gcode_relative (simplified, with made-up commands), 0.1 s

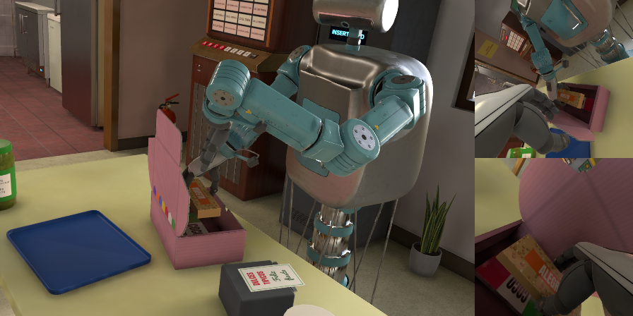R 485 22 137, 0 -20 -98, 100 0 0, 57, tips 15 10 124, 21 82 126, 5 82 125. L 547 230 316, 24 -13 -96, 45 89 -1, 39, tips 15 -20 124, 21 -75 126, 4 -74 125. Base. Camera 879 1112 667, -39 -86 -34, -92 38 10

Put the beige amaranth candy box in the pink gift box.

T1 G91 G1 X0.0 Y0.0 Z0.0 A0.0 B0.0 C0.0 S42.0
T2 G91 G1 X6.5 Y-6.6 Z-3.0 A-0.2 B-0.5 C-3.7 S39.2
